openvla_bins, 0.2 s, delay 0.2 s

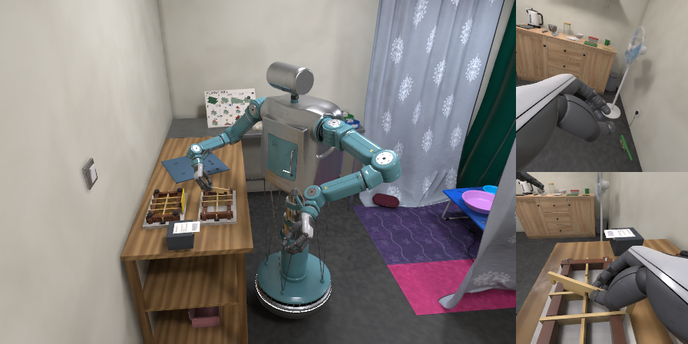R -244 80 1811, 62 76 17, -32 45 -83, 1, tips 15 38 124, 20 55 125, 5 54 125. L 99 258 1218, -75 66 -1, -38 -43 82, 13, tips 15 -33 124, 21 -61 125, 4 -61 125. Base. Camera 1020, -1 -88 -47

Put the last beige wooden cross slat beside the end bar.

132 141 109 128 104 116 0 128 128 128 128 128 128 128 128 128 128 128 128 128 128 128 34 128 128 128 128 128 128 128 128 128 128 128 128
